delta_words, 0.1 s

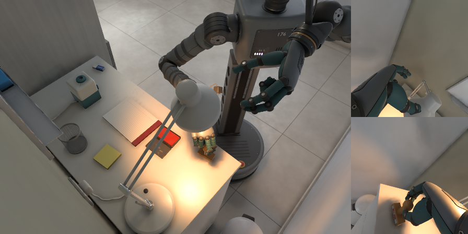R 92 810 448, 9 96 -28, 31 -29 -91, 25, tips 15 26 124, 24 65 125, 6 65 125, -10 40 60, -21 39 55. L 133 405 369, -88 48 -3, -8 -8 99, 80, tips 15 1 124, 23 -94 125, 6 -94 125, -10 -40 66, -21 -39 59. Camera 877, -2 81 58, 100 3 0

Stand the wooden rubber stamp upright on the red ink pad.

R right 0 close 15t501514497i499494498m500492497r500501497l500501498 L right 0t500500500i500500500m500500500r500500500l500500500
